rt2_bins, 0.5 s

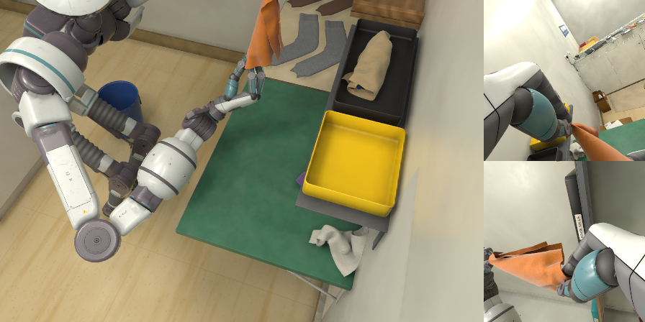R 659 38 1124, 1 71 71, 100 -2 0, 0, tips 18 47 154, 26 61 154, 6 61 155. L 716 52 1393, 9 -37 -92, -18 91 -38, 0, tips 18 -46 154, 26 -63 155, 6 -56 152. Base. Camera 931 -805 1918, -19 53 -83, 95 32 -1

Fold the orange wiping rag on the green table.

0 130 123 126 112 121 127 254 128 128 128 128 128 128 128 128 128 126 138 118 128 141 146 255 128 128 128 128 128 128 128 128 128 128 128 128
